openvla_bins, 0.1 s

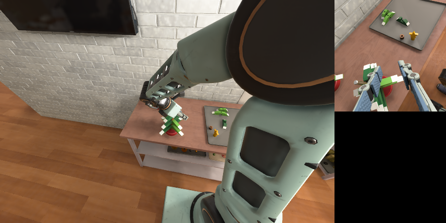R 81 18 621, 50 29 82, 60 57 -57, 42. Base. Camera 687, 0 -71 -71

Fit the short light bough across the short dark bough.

144 127 137 127 137 135 78 128 128 128
